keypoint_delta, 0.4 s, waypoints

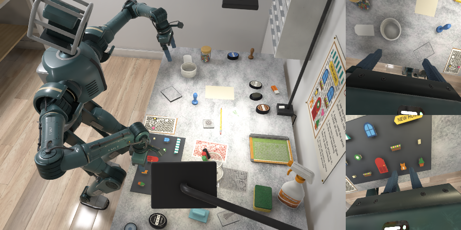R -137 1021 670, -1 100 0, -18 0 -98, 31. L -22 903 1284, 26 96 -5, -17 0 -98, 110. Base. Camera 1086, -1 73 68, 100 2 0

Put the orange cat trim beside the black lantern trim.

R499540500501501499500501499 L500500500 B500500500
